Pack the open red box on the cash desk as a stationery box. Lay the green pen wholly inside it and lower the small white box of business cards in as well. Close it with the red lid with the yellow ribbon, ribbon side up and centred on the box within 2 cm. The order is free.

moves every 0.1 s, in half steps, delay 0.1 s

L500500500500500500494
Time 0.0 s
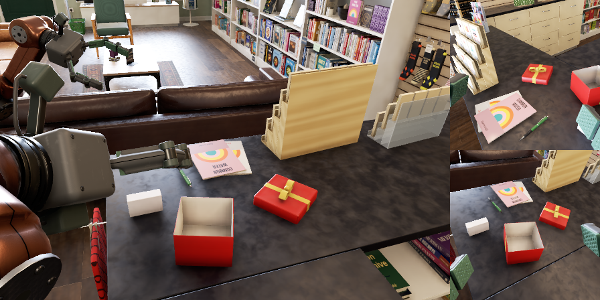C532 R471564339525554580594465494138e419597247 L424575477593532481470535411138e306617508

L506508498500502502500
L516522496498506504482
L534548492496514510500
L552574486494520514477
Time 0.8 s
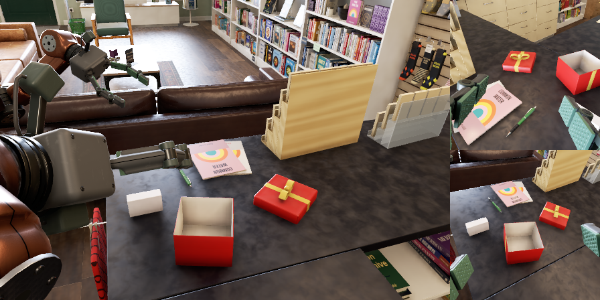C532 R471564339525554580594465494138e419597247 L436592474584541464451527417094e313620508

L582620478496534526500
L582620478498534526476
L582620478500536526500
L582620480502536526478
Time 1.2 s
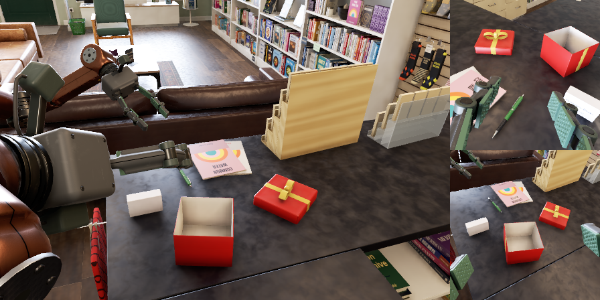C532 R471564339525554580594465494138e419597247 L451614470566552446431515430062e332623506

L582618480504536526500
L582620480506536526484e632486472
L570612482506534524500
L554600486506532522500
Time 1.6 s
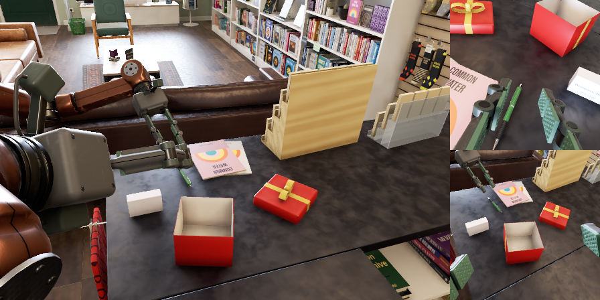C532 R471564339525554580594465494138e419597247 L463631467548560436417506444042e347621503

L534582492506524516500
L516566496
L506548500
L500528500
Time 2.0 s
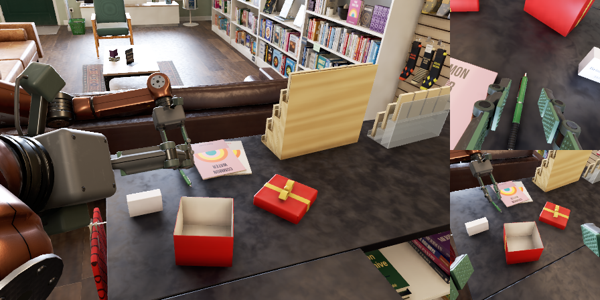C532 R471564339525554580594465494138e419597247 L469644466533565432410500456042e362618499

hold
hold
hold
hold
L500508500500500500496
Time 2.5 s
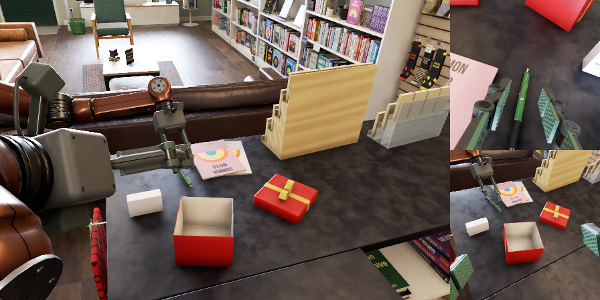C532 R471564339525554580594465494138e419597247 L469647466534565432410500456042e362619498

L500516498500500500491
L502524498
L502526498500500500492
L502526498
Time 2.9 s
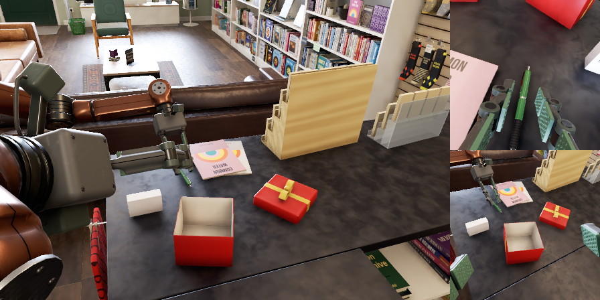C532 R471564339525554580594465494138e419597247 L469650465534565432410500455030e362620498

L502522498
L502514498
hold
hold
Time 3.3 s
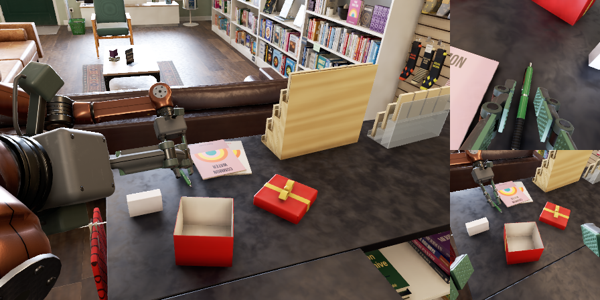C532 R471564339525554580594465494138e419597247 L469652465534565432410500456029e362621497

L500508498500500502490
L500508498502500502490
L500508498502500502490
L496508498502500502484
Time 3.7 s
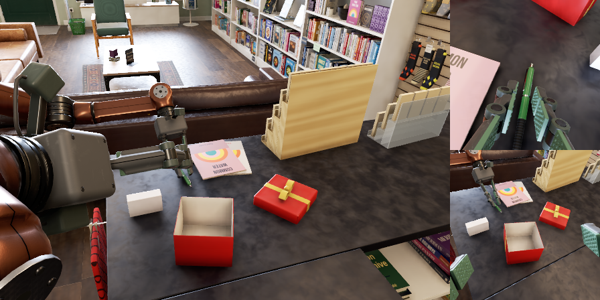C532 R471564339525554580594465494138e419597247 L470652465534565432410500456020e362621497

hold
L498508500500500500500
hold
hold
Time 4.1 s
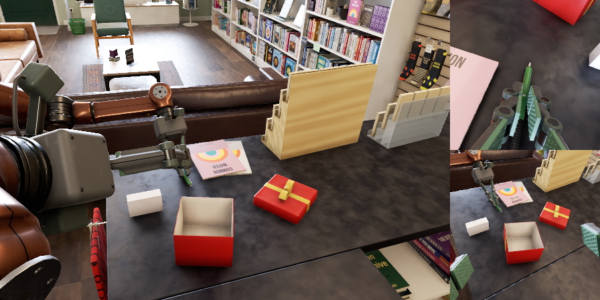C532 R471564339525554580594465494138e419597247 L469652465534565432410500456009e362621497

L500506500500500502497
L500506500500500502497
L500506500500500502497
L500506500502500500497
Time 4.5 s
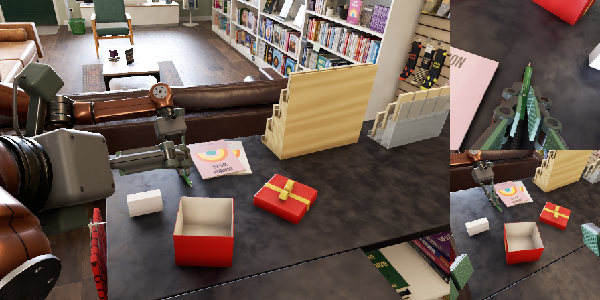C532 R471564339525554580594465494138e419597247 L469652465533565432410500456009e362621497

L500506500502500500497
L500506500502500500497
L500506502500500500497
L500506502500500502497
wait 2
L500506500502500500497
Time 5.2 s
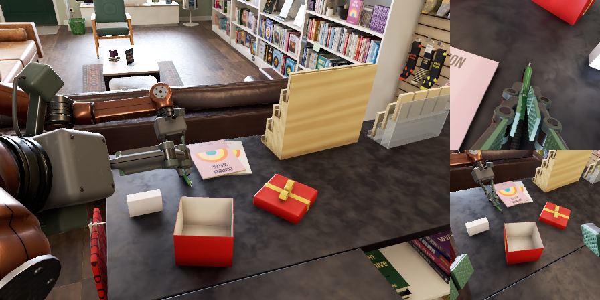C532 R471564339525554580594465494138e419597247 L469652465533565432410500456009e363621497

L500506500502500500497
L500496500502500500497
L500476500
L504450486500498500500
L512428460500494500500e512490502
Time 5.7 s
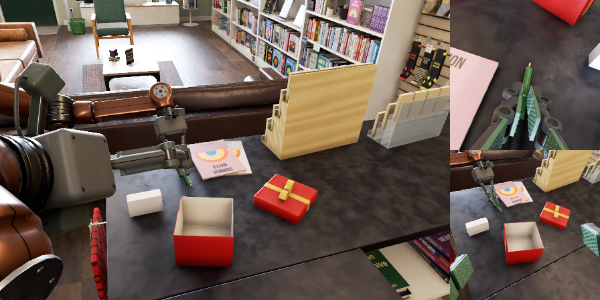C532 R471564339525554580594465494138e419597247 L470651465533566432410500456009e362621497

L522424430500492500500e520496492
L532430404500490500500e528502482
L538440388500488500500e536502476
L540448380500488500500e540502470
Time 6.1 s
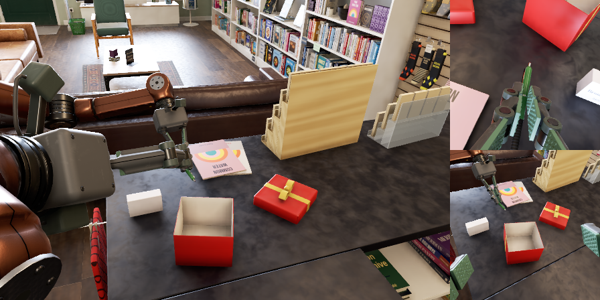C532 R471564339525554580594465494138e419597247 L474638452537566434413500451009e367619496

L538450378500486500500e544500468
L538452378500486498500e548498464
L540452378498486498500e552496462
L540452378498486498500e556492458
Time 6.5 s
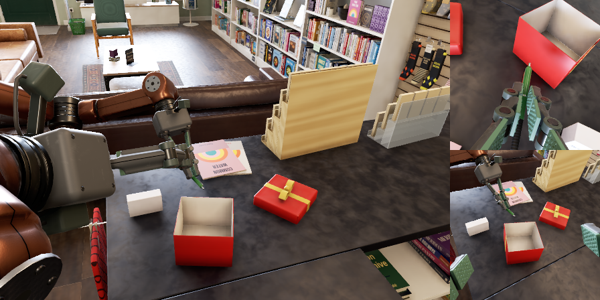C532 R471564339525554580594465494138e419597247 L480630432542566438417500445009e374619490

L540452380500486500500e562486454
L538452378500486500500
L540452378500486500500
L540456378500486500500
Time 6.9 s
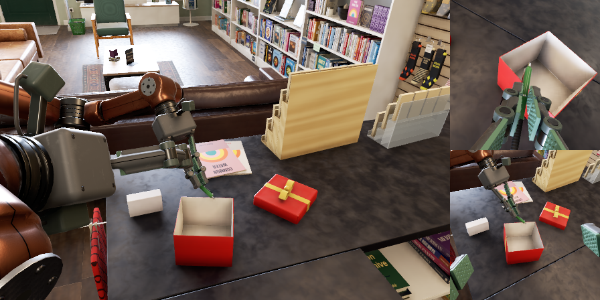C532 R471564339525554580594465494138e419597247 L486624415546566441421500439009e382617485

L536468392500488500500
L528486412500488498500
L518510442
L508528470e502518476
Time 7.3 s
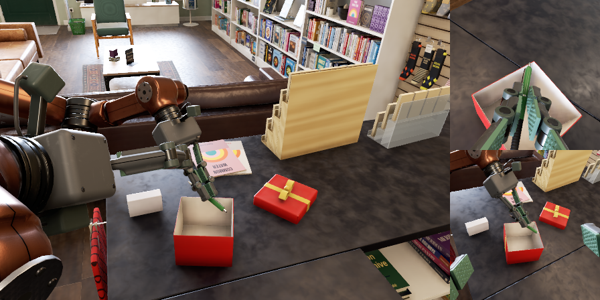C532 R471564339525554580594465494138e419597247 L492619398550566444425500434009e392613476

L502532488e494520486
Le494516492
hold
hold
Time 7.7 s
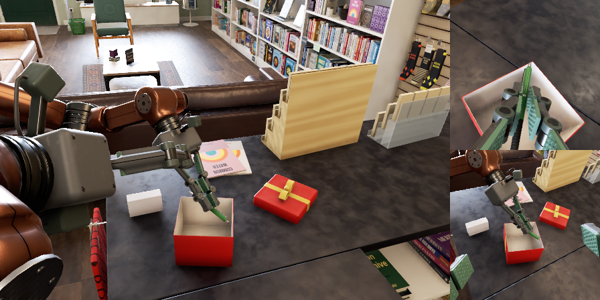C532 R471564339525554580594465494138e419597247 L493624395551566444426500433009e392616473

hold
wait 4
L500516502502500504500
L502534502506500506500
L504554498514500514500
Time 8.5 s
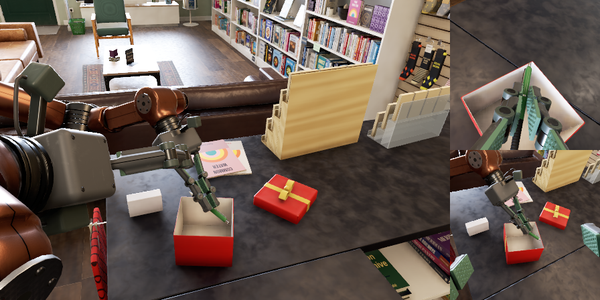C532 R471564339525554580594465494138e419597247 L493624395551566445426500433009e392616473

L504562496522500520500
L506564494526500524500
L506562494528500524500
L504554494526500522500
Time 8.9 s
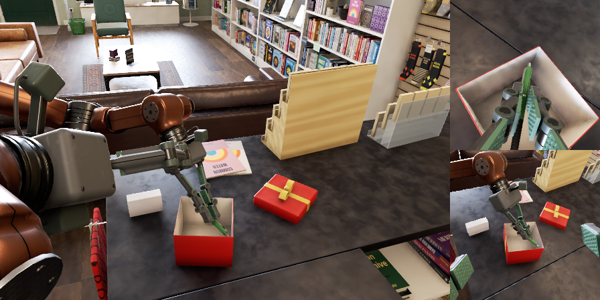C532 R471564339525554580594465494138e419597247 L494633395544575451426500433009e395613471

L504546496522500520500
L502540498520500516500
L502538498518500516500
L500536498518500514500
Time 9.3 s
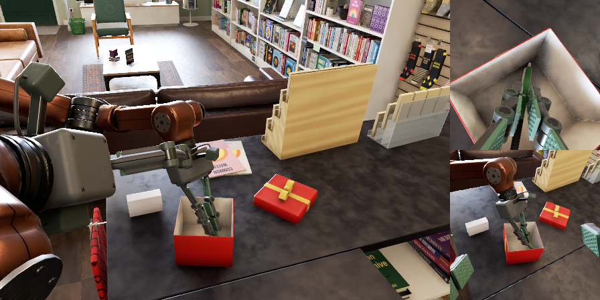C532 R471564339525554580594465494138e419597247 L494642394534586462426500433009e402607465

L500536500518500514500
L498532500516500514500
L498530502514500512500
hold
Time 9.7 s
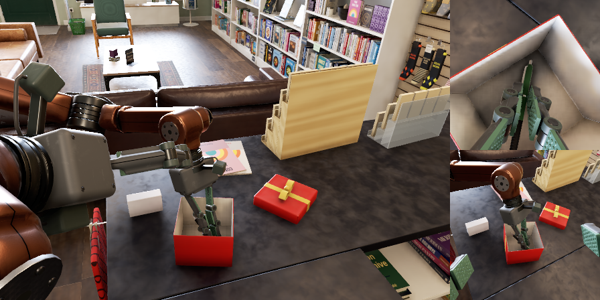C532 R471564339525554580594465494138e419597247 L495648393527591470426500433009e406604461

hold
hold
hold
L498502500500500502514
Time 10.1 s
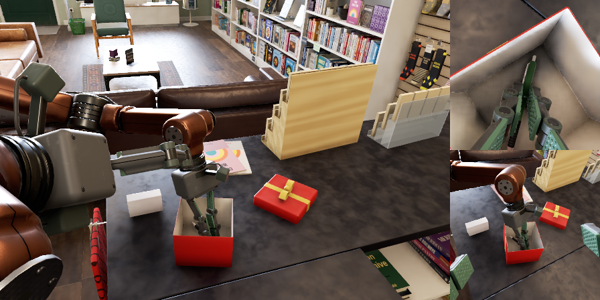C532 R471564339525554580594465494138e419597247 L495650394525593474426501433009e407602459

hold
hold
hold
L500498500
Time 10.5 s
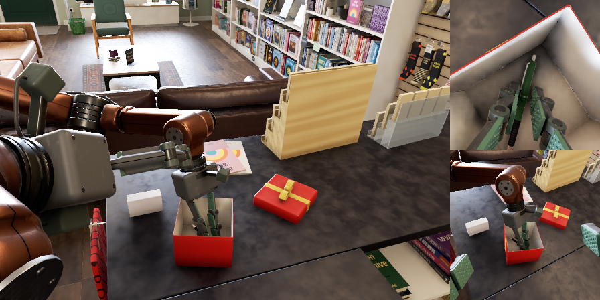C532 R471564339525554580594465494138e419597247 L494650394524594474426500433021e407602458

hold
hold
hold
L500478500e500498498
L500456500
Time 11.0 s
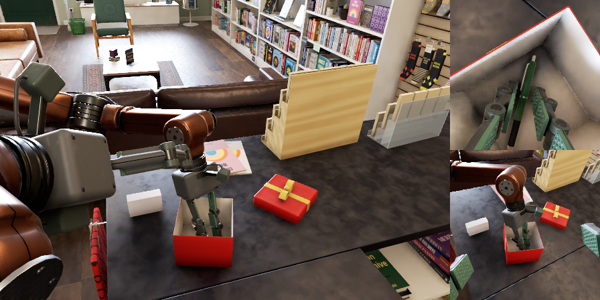C532 R471564339525554580594465494138e419597247 L495650394524594474426500433023e407602458

L500424500
L500404500
L498390502
L494386504500496500504
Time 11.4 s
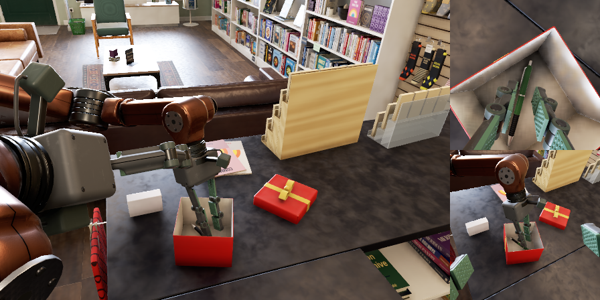C532 R471564339525554580594465494138e419597247 L495638394524593474426500433023e409599459

L476410516500484500500
L456440530500468500509e488498538
L440474542500458500500
L436492546500454500505
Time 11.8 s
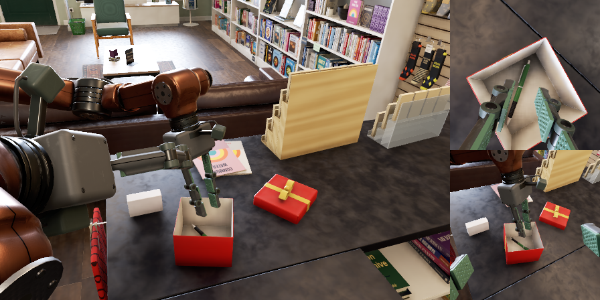C532 R471564338525554581594465494138e419597247 L491625396527593476433500426032e410592462

L434500548500452502500
L434502546500452502506
L434506546502450502500
L434506546502450502507e470514542
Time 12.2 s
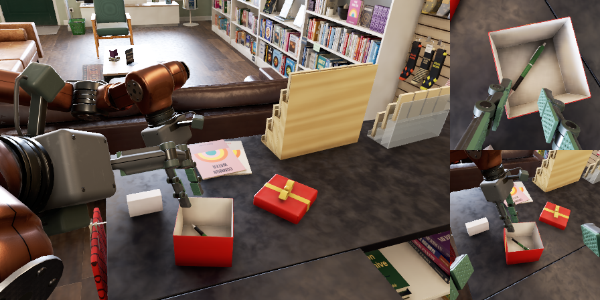C532 R471564339525554581594465494138e419597247 L480624404532593484455500411042e404597471

L434508548502450502500e472494552
L434508546500452502506e474472562
L434508546500452502500e478456564
L434506546500452502505e478450562
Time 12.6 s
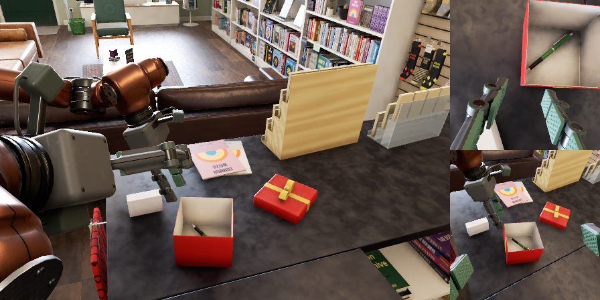C532 R471564339525554581594465494138e419597247 L470626411535593494481501402051e399598479

L434508546500452502500e480456552
L436508546500452502506e480456548
L436510546500452502500e482458542
L440512544500452502500e484456538
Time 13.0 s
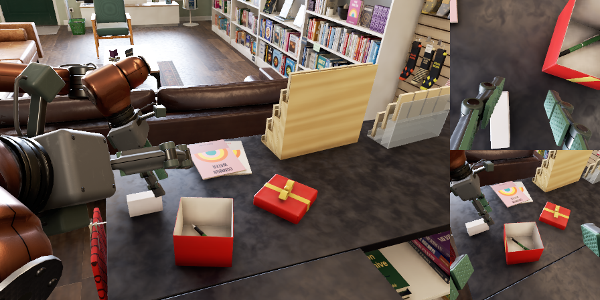C532 R471564339525554581594465494138e419597247 L459627418536593503508500400061e396591488

L450520534500458502500e488462528
L466526524500464502500e494468518
L480536512e496486508
L490540506
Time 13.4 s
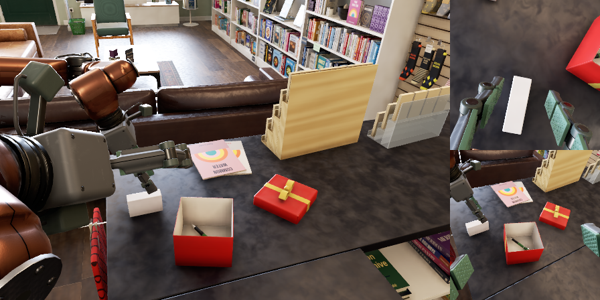C532 R471564339525554580594465494138e419597247 L451630424533594511531500405061e393584494

L496532502500496502500
hold
L500506500
hold
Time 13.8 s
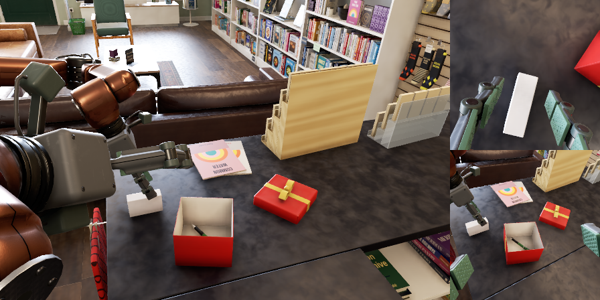C532 R471564339525554580594465494138e419597247 L451635424532594512534501406061e393585494

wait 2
L498512502500500500497
L498524500498502500492
L498536500
L498538500498502500493
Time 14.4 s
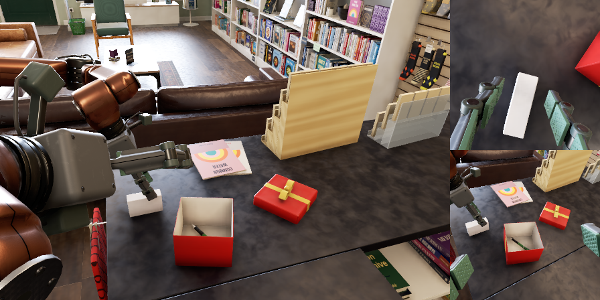C532 R471564339525554580594465494138e419597247 L451636424532594512534501406057e392586494

L498536500
L496532500
L498522500
hold
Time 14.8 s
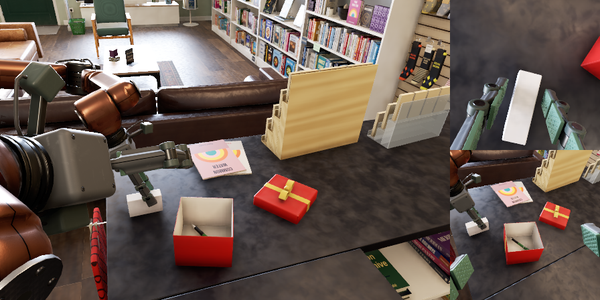C532 R471564339525554580594465494138e419597247 L450642424532594511533500406050e391589494

hold
L500500500500500500476
hold
hold
